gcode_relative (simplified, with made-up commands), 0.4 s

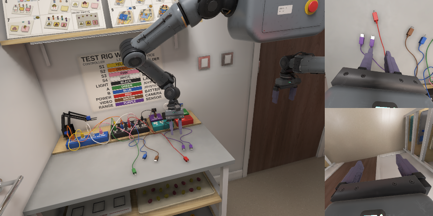R 175 -260 961, 0 0 -100, 0 100 0, 94. L 170 366 884, -38 6 -92, 17 99 -1, 35. Base. Camera -687 553 1431, 90 -13 -41, -19 -98 -10

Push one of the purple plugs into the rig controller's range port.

T2 G91 G1 X-27.0 Y-19.5 Z-23.3 A2.1 B11.7 C-1.2 S34.9
